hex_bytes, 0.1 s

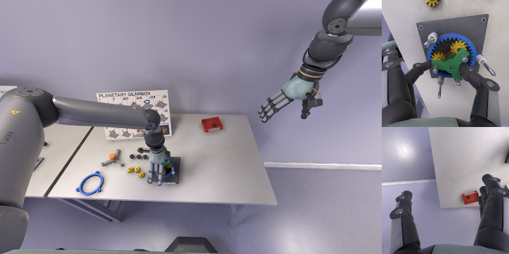R 337 346 384, 0 100 0, -100 0 2, 126, tips 0 -75 145, 23 74 147, 0 74 147, -23 74 147. L -146 657 348, -1 100 -3, 21 3 98, 48, tips 0 34 145, 23 -89 140, 0 -31 146, -23 -89 140. Base. Camera 742, 0 73 68, 100 0 0

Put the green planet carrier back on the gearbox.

800800800800800800000800800800800800800800800800800800800800802823800800800BD1800800800800800800800800800800800800800800800
